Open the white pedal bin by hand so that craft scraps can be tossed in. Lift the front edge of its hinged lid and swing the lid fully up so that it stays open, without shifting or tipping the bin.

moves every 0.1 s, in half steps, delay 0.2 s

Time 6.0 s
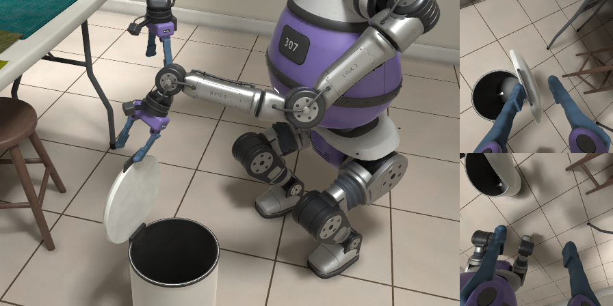C537 R460664572500600500447500585100e459621651 L444695511454586476420472553043e549655516

L488502507
L497500502
hold
hold
L505476506500500500525
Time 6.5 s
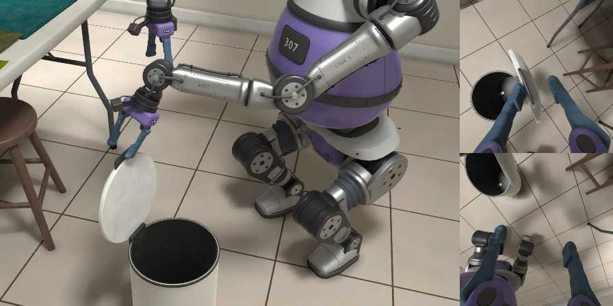C537 R460664572500600500447500585100e459621651 L441695513456587476420475554043e545651519

L511450514500500500540
L519428518500500500540
L527416519499500498540
L536416515500500497540
L544426509502500499540
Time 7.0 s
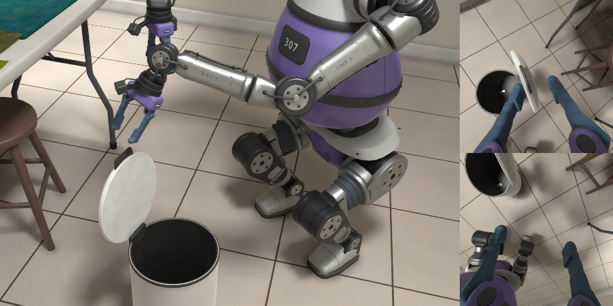C537 R460664572500600500447500585100e459621651 L446678518456587476420475555069e546652517

L547440502500500500519
L542456499e511506479
L523478497
L507494500
hold
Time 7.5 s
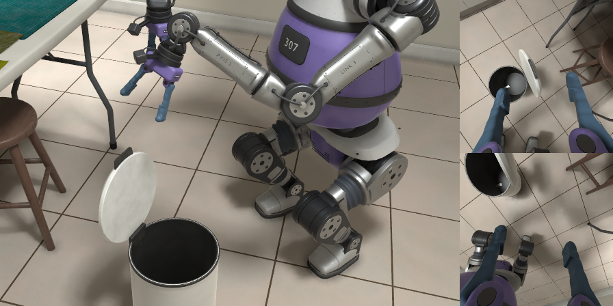C537 R460664572500600500447500585100e459621651 L456666518456587476420475555100e549654513

hold
hold
hold
hold
hold
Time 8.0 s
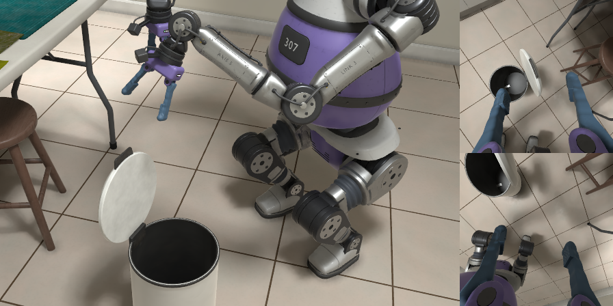C537 R460664572500600500447500585100e459621651 L456666518457587476420475554100e549653513

hold
hold
hold
